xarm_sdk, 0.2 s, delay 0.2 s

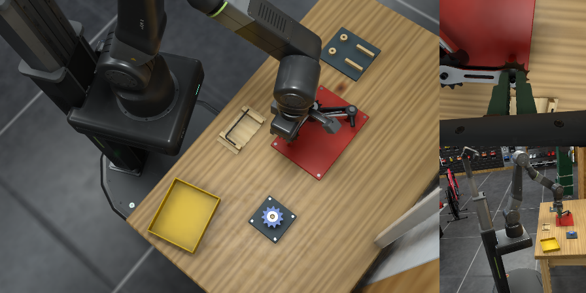R 444 -49 96, 0 0 -100, -27 -96 0, 7. Camera 494 -456 1109, -18 31 -94, 96 28 -9
arm.set_servo_cartesian([443.7, -48.8, 96.2, 179.8, 0.0, -15.5])
arm.set_gripper_position(52)

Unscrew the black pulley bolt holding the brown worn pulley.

arm.set_servo_cartesian([443.8, -48.5, 96.5, 180.2, 0.1, -11.9])
arm.set_gripper_position(168)
